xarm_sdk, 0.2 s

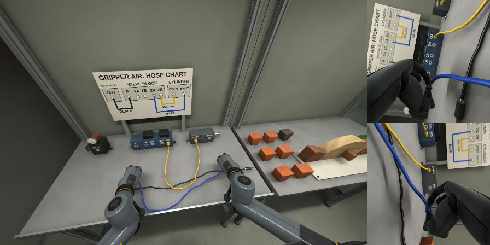R 461 -310 66, 46 -57 -68, 87 45 20, 3, tips 15 32 107, 25 57 110, 6 45 64, -14 42 56. L 477 190 66, 53 46 -72, -82 48 -30, 3, tips 16 -31 107, 25 -57 110, 6 -45 64, -14 -43 56. Base. Camera 134 -15 651, 76 -13 -64, -17 -99 0
right.set_servo_cartesian([461.3, -309.6, 65.7, 163.5, 44.9, 105.7])
right.set_gripper_position(23)
right.move_thumb(15.4, 31.9, 107.1)
right.move_index(24.8, 57.2, 109.9)
right.move_middle(5.6, 45.0, 63.6)
right.move_ring(-13.5, 42.4, 56.2)
left.set_servo_cartesian([476.7, 189.8, 65.7, -157.0, 39.0, -105.3])
left.set_gripper_position(26)
left.move_thumb(16.0, -31.3, 106.9)
left.move_index(24.8, -56.5, 109.9)
left.move_middle(5.6, -44.9, 63.6)
left.move_ring(-13.5, -42.6, 56.4)
base.move(0.0, 0.0, 0.0)

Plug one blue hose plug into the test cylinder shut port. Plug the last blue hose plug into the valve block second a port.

right.set_servo_cartesian([485.4, -305.3, 70.5, 164.1, 44.6, 115.6])
right.set_gripper_position(0)
right.move_thumb(19.9, 47.4, 100.5)
right.move_index(23.8, 40.2, 96.9)
right.move_middle(5.6, 45.0, 63.5)
right.move_ring(-13.5, 43.2, 56.2)
left.set_servo_cartesian([499.7, 161.9, 70.5, -155.4, 37.7, -113.8])
left.set_gripper_position(0)
left.move_thumb(21.1, -46.6, 99.7)
left.move_index(23.8, -39.6, 97.0)
left.move_middle(5.6, -45.0, 63.6)
left.move_ring(-13.4, -42.6, 56.3)
base.move(-0.1, 0.0, 0.0)
